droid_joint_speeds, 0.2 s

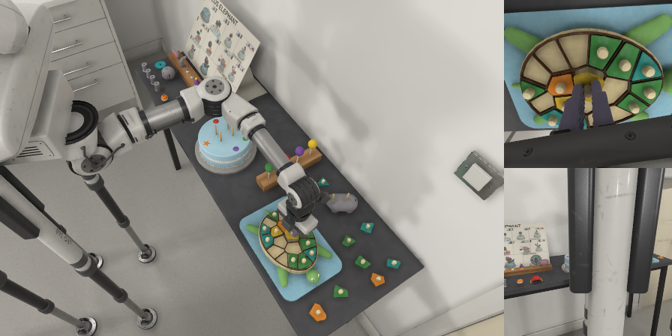R joints -26 93 99 91 87 81 -97, 760 -185 853, -1 -1 -100, 53 -85 0, 11. Torso joints 641. Base. Camera 567 -597 1828, 9 56 -83, 99 -16 0

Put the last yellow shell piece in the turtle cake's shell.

[0.02, 0.00, 0.01, -0.01, 0.02, -0.01, -0.02, 1.00, 0.000, 0.000, 0.000, 0.00]
